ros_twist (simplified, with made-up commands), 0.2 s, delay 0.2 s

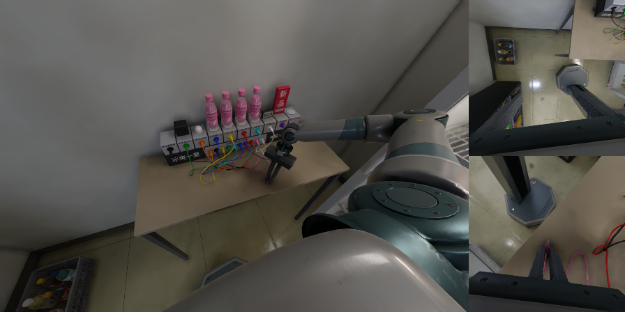R 411 -373 20, -13 30 -95, 92 40 0, 12. L 405 476 505, -12 -4 -99, 3 -100 3, 128. Base. Head -27 50. Camera 123 -35 684, 58 -29 -76, -45 -89 0

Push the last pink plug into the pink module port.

right_twist: {linear: {x: -0.002, y: -0.065, z: 0.195}, angular: {x: 0.00, y: 0.00, z: -0.51}}
right_gripper: {position: 0.000}
left_twist: {linear: {x: 0.000, y: 0.000, z: 0.000}, angular: {x: 0.00, y: 0.00, z: 0.00}}
left_gripper: {position: 0.128}
cmd_vel: {linear: {x: 0.000, y: 0.000}, angular: {z: 0.00}}
head: {pan: 0.00, tilt: 0.00}
